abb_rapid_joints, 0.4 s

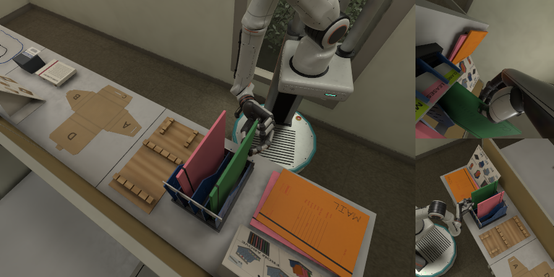R joints 53 44 133 -40 -113 -54, 546 -195 221, 97 -22 9, 22 98 -2, 2, tips 21 55 176, 34 78 178, 8 78 179, -14 61 80, -31 59 72. Torso joints 564. Base. Camera 897 -220 874, -47 -17 -86, -26 97 -5
MoveAbsJ [52.6,43.7,132.8,-39.6,-113.5,-53.6], vmax, fine, tool0;
g_MoveTo 1.9;
Set_thumb [20.9,55.1,176.1];
Set_index [33.7,78.3,177.5];
Set_middle [8.0,78.3,178.6];
Set_ring [-14.0,61.2,79.5];
Set_little [-31.2,59.4,72.4];
Set_torso [563.6];
Set_base [0.0,0.0,0.0];

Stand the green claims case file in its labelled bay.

MoveAbsJ [52.5,43.9,132.8,-39.5,-113.3,-53.9], vmax, fine, tool0;
g_MoveTo 0.0;
Set_thumb [23.6,86.3,163.1];
Set_index [29.8,63.1,171.3];
Set_middle [7.2,59.4,167.8];
Set_ring [-14.2,61.6,79.2];
Set_little [-30.6,59.4,72.5];
